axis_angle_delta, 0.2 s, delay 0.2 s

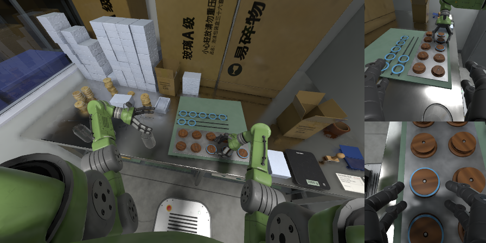R 467 -167 817, 0 59 -81, 100 0 0, 66, tips 19 -41 146, 18 41 147, -18 42 147, -18 -41 147. L 504 240 978, 15 -90 -40, -99 -17 -1, 126, tips 19 73 146, 18 -73 147, -18 -73 147, -18 73 147. Base. Camera 107 11 1510, 61 8 -79, 13 -99 0

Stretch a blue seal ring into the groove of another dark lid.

right position: 2.8 2.4 1.8; rotation: -0.50 0.18 -0.85 13.1; gripper: 3.6; thumb: 0.0 1.6 0.0; index: 0.0 -1.6 0.0; middle: 0.0 -1.6 0.0; ring: 0.0 1.6 0.0
left position: 0.0 0.0 0.0; thumb: 0.0 0.0 0.0; index: 0.0 0.0 0.0; middle: 0.0 0.0 0.0; ring: 0.0 0.0 0.0
base: 0.0 0.0 0.0
